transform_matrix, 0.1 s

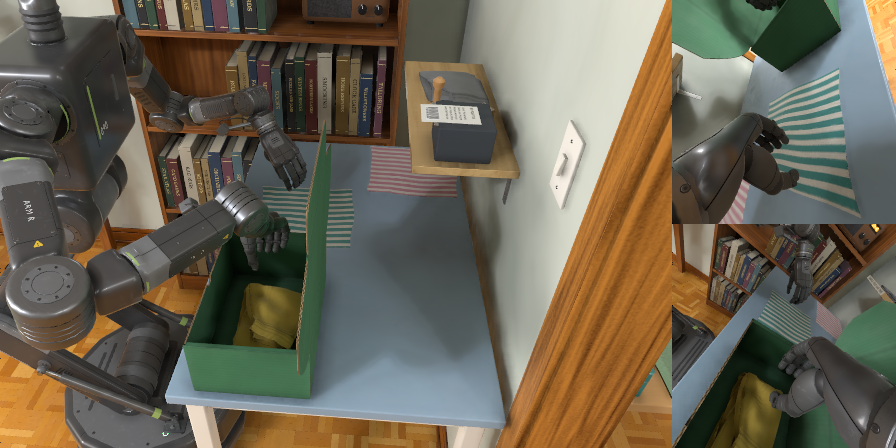R 382 -180 902, 0 0 -100, 19 98 0, 37, tips 15 21 124, 21 73 125, 4 73 125, -12 73 122, -28 75 109. L 403 200 827, 23 11 -97, -49 87 -2, 42, tips 15 -18 124, 21 -75 125, 4 -75 125, -13 -76 122, -27 -77 109. Base. Camera 526 -984 1623, 1 78 -62, 100 0 1
right matrix: -0.983 0.186 -0.002 0.382 0.186 0.983 0.001 -0.180 0.002 0.000 -1.000 0.902; gripper: 0.037; thumb: 0.015 0.021 0.124; index: 0.021 0.073 0.125; middle: 0.004 0.073 0.125; ring: -0.012 0.073 0.122; little: -0.028 0.075 0.109
left matrix: -0.840 -0.494 0.225 0.403 -0.481 0.869 0.111 0.200 -0.251 -0.015 -0.968 0.827; gripper: 0.042; thumb: 0.015 -0.018 0.124; index: 0.021 -0.075 0.125; middle: 0.004 -0.075 0.125; ring: -0.013 -0.076 0.122; little: -0.027 -0.077 0.109
base: 0.000 0.000 0.000

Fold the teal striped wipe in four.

right matrix: -0.983 0.186 -0.003 0.382 0.186 0.983 0.001 -0.180 0.003 0.001 -1.000 0.902; index: 0.021 0.073 0.126; ring: -0.013 0.073 0.122
left matrix: -0.770 -0.617 0.162 0.415 -0.605 0.787 0.117 0.211 -0.200 -0.008 -0.980 0.834; gripper: 0.039; thumb: 0.015 -0.020 0.123; index: 0.021 -0.072 0.125; middle: 0.004 -0.074 0.126; ring: -0.013 -0.075 0.122
